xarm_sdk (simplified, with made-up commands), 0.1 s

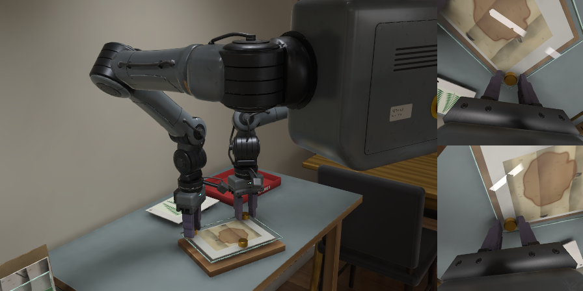R 453 1 59, 0 0 -100, 2 100 0, 36. L 446 177 59, 0 0 -100, -67 74 0, 36. Base. Camera -587 641 682, 84 -45 -32, -47 -88 -1
right.set_servo_cartesian([452.9, 1.2, 58.9, 179.7, 0.0, 178.9])
right.set_gripper_position(326)
left.set_servo_cartesian([446.3, 177.3, 58.7, -179.8, 0.2, -138.1])
left.set_gripper_position(325)
base.move(0.0, 0.0, 0.0)

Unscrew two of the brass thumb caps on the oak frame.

right.set_servo_cartesian([453.4, 2.0, 58.9, 179.7, 0.0, 178.4])
left.set_servo_cartesian([445.9, 177.5, 58.8, -179.9, 0.2, -138.5])
base.move(-0.1, 0.1, 0.0)
